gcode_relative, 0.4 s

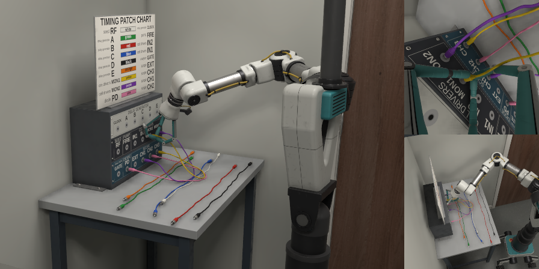R 750 -294 99, 51 -3 -86, -45 84 -30, 5, tips 0 -9 164, 4 7 165, -4 8 165. Base. Camera -414 1269 656, 50 -83 -26, -85 -52 2

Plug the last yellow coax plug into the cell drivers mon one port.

G91 G1 X-5.4 Y-1.2 Z0.1 A0.0 B0.0 C0.0 S1.5
M100 (thumb) 0.0 -25.9 16.1
M100 (index) 26.6 15.4 17.9
M100 (middle) -26.6 16.3 18.5
